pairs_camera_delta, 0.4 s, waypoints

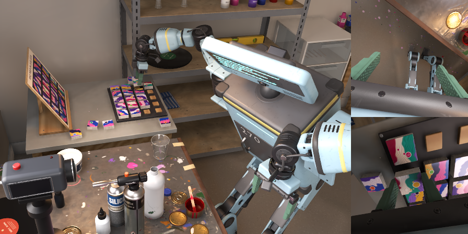R -194 -192 1917, -18 82 55, 29 58 -77, 45. L 280 248 1078, -6 80 59, -61 -50 62, 110. Base. Camera 1026, 5 -81 -58

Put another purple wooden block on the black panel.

R: position x=-3 y=+12 z=+9 rotation rx=+0.0 ry=+0.4 rz=+0.3 grip=-12 | base forward=+0 left=+0 turn_left=+0.0
